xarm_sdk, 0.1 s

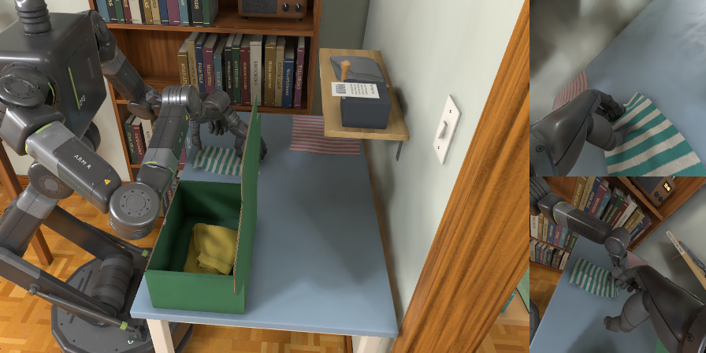R 367 33 953, 3 8 -100, 40 91 9, 65, tips 15 7 124, 21 87 125, 4 87 126, -13 87 121, -27 89 109. L 485 179 775, 2 0 -100, -99 15 -2, 29, tips 16 -28 123, 21 -71 125, 4 -74 125, -12 -71 121, -28 -73 109. Base. Camera 526 -984 1623, 1 78 -62, 100 0 1
right.set_servo_cartesian([367.4, 32.7, 953.4, 174.8, -0.2, 156.5])
right.set_gripper_position(576)
right.move_thumb(14.7, 6.8, 124.1)
right.move_index(20.8, 86.8, 125.4)
right.move_middle(4.1, 86.9, 125.6)
right.move_ring(-12.6, 87.3, 121.5)
right.move_little(-27.5, 89.3, 109.0)
left.set_servo_cartesian([485.1, 179.0, 775.1, -178.9, 0.0, -98.8])
left.set_gripper_position(258)
left.move_thumb(15.9, -28.1, 122.6)
left.move_index(21.1, -71.0, 124.6)
left.move_middle(4.0, -73.5, 124.6)
left.move_ring(-12.4, -71.2, 121.4)
left.move_little(-27.5, -73.1, 109.0)
base.move(0.0, 0.0, 0.0)

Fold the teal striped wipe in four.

right.set_servo_cartesian([367.2, 32.8, 953.5, 174.8, -0.2, 156.5])
right.set_gripper_position(580)
right.move_thumb(14.5, 6.1, 124.5)
right.move_index(20.8, 87.0, 125.4)
right.move_middle(4.1, 87.1, 125.6)
right.move_ring(-12.6, 87.5, 121.5)
right.move_little(-27.4, 89.6, 108.7)
left.set_servo_cartesian([483.1, 179.3, 773.2, -179.1, 0.0, -98.8])
left.set_gripper_position(262)
left.move_thumb(15.9, -26.1, 123.6)
left.move_index(21.2, -70.4, 124.7)
left.move_middle(4.0, -72.2, 124.7)
left.move_ring(-12.4, -69.3, 121.4)
left.move_little(-27.5, -71.2, 109.0)
